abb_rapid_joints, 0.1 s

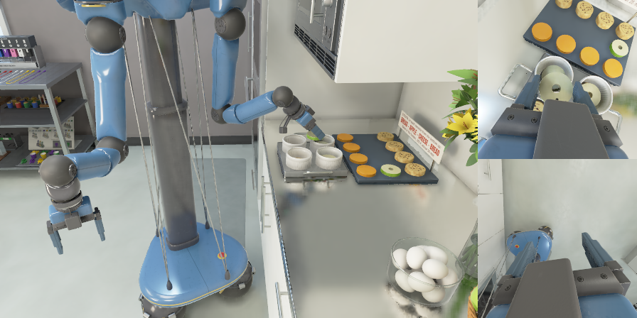R joints 29 15 102 0 -117 -29, 474 -426 45, 0 0 -100, 0 -100 0, 94. L joints 25 -14 136 -34 -93 46, 340 465 110, 11 67 -73, 99 -16 1, 66. Torso joints 750. Base. Camera 1266 -356 680, -77 40 -50, 46 89 -1
T_ROB_R: MoveAbsJ [29.2,15.4,102.0,0.5,-116.6,-29.0], vmax, fine, tool0;
T_ROB_R: g_MoveTo 94.0;
T_ROB_L: MoveAbsJ [24.7,-13.9,135.8,-34.1,-92.9,45.9], vmax, fine, tool0;
T_ROB_L: g_MoveTo 66.5;
Set_torso [750.2];
Set_base [0.0,0.0,0.0];

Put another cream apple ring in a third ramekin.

T_ROB_L: MoveAbsJ [17.3,-18.8,139.0,-39.6,-98.2,55.3], vmax, fine, tool0;
T_ROB_L: g_MoveTo 63.0;
